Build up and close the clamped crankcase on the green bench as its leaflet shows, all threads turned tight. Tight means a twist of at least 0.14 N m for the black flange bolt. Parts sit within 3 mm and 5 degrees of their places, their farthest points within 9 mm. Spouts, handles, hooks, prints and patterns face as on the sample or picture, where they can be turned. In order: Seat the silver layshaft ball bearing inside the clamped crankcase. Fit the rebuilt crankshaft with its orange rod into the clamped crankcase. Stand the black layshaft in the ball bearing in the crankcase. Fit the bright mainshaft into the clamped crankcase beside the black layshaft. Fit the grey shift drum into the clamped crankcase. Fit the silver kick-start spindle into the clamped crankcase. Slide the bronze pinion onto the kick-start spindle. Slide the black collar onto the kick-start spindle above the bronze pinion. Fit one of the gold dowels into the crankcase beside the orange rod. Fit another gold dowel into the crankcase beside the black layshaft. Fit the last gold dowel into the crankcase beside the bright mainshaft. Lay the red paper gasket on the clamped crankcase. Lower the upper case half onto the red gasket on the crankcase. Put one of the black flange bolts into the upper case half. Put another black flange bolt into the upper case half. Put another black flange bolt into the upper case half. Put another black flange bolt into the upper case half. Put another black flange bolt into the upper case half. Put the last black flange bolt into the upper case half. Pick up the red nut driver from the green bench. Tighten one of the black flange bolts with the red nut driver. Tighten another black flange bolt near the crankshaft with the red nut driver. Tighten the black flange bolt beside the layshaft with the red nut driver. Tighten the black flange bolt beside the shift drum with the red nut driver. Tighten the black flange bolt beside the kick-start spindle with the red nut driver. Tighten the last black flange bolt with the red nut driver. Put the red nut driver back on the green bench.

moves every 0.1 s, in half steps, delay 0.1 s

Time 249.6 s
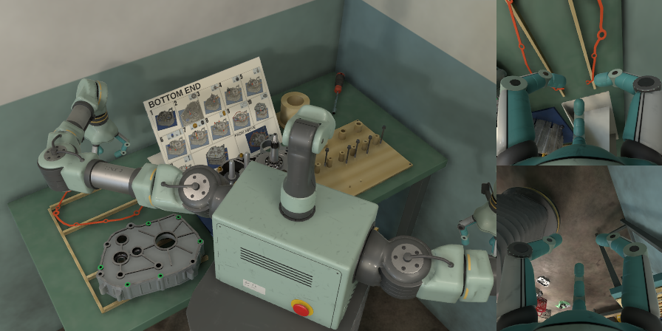C545 R641776461500600500586500449060t500462647i532519647m467519646e662713394 L391795556501600500424501565043t500532633i524486633m476486633e390733486

L439566522500444500500i496502500e514470543
L439570522499446502500t500493500i496503500m504503500e521460559
L441574521501448503500t500496498i492505496m508505496e526458569
L446576521502452501500t500498500i498501500m502501500
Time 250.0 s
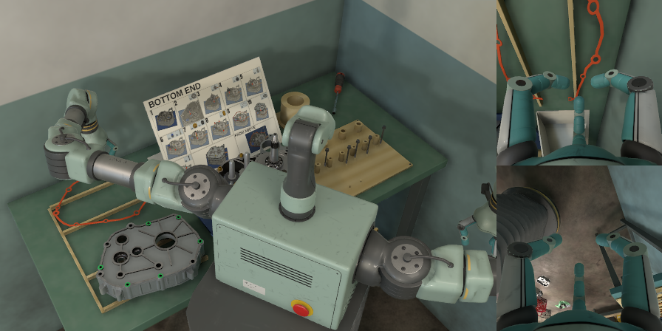C545 R641776461500600500586500449060t500462647i532519647m467519646e662713394 L382805559501600499410501543032t500526633i520488633m480489633e391730491

L458566515504464501500t500498500i499500500m501500500
L472550511504478501500t500490496i488506493m511506493
L487530506t500498501i501499501m499499501
Lt500500501
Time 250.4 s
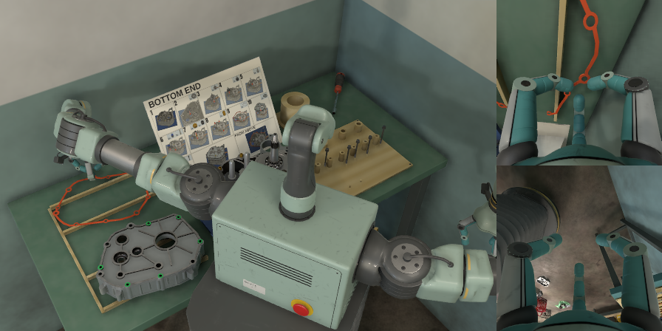C545 R641776461500600500586500449060t500462647i532519647m467519646e662713394 L376816562500600499403501526017t500520630i512492629m487493629e397724502

L501504498
hold
hold
Lm499500500
hold
